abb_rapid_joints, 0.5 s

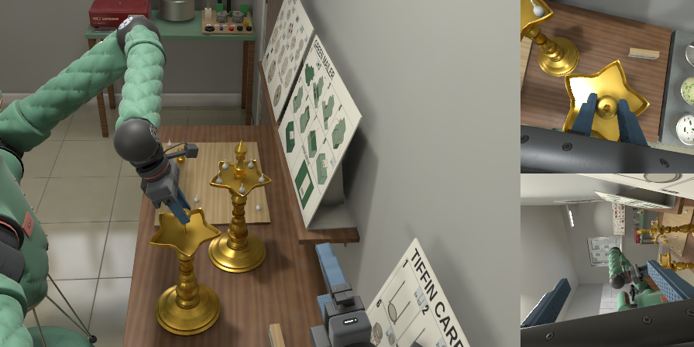R joints 127 79 -97 63 0 98 -160, 624 -750 534, 15 99 7, 17 4 -99, 110. L joints 126 0 -85 102 101 -86 -91, 512 -325 333, 40 -12 -91, -29 -96 0, 30. Torso joints 465. Camera 338 -1176 1087, 31 74 -59, 94 -34 5
T_ROB_R: MoveAbsJ [127.1,79.4,-97.2,62.8,0.0,97.5,-159.7], vmax, fine, tool0;
T_ROB_R: g_MoveTo 110.0;
T_ROB_L: MoveAbsJ [125.9,-0.4,-84.7,102.4,100.7,-85.6,-91.5], vmax, fine, tool0;
T_ROB_L: g_MoveTo 29.6;
Set_torso [465.4];

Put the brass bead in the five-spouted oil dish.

T_ROB_L: MoveAbsJ [124.9,-0.5,-85.6,103.6,99.4,-84.8,-90.4], vmax, fine, tool0;
T_ROB_L: g_MoveTo 0.2;
